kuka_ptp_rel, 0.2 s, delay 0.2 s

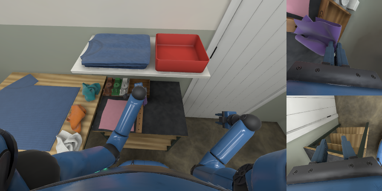R joints 45 3 117 20 -98 -128, 434 -460 111, 48 0 -88, -88 0 -48, 38. L joints -25 13 108 -20 -80 -57, 605 54 168, 70 5 -71, 69 19 70, 9. Torso joints 619. Head 3 54. Camera 102 4 795, 58 3 -81, 5 -100 0

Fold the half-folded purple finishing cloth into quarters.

L: PTP_REL {A1 2.24, A2 2.38, A3 -4.05, A4 2.13, A5 3.43, A6 -5.56}
L: GRIP(7.1)
